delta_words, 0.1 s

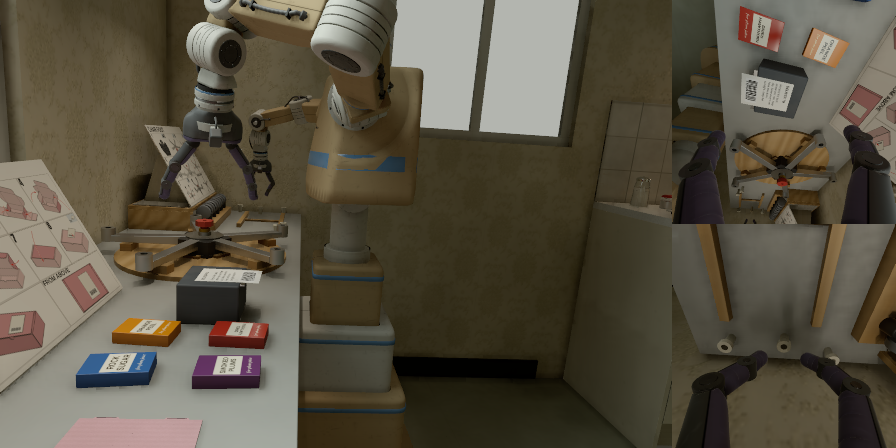R -303 248 1882, -1 97 23, -100 1 -9, 36, tips 0 -26 146, 0 26 146. L -210 106 772, -11 95 29, -94 0 -34, 126, tips 0 75 146, 0 -74 147. Base. Camera 1125, 1 19 98, 100 -6 0

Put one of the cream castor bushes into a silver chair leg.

R left 1 down 21 away 27 tipaway 2 cw 1 tipleft 1 open 1t500500500i500500500 L left 1 B500500500
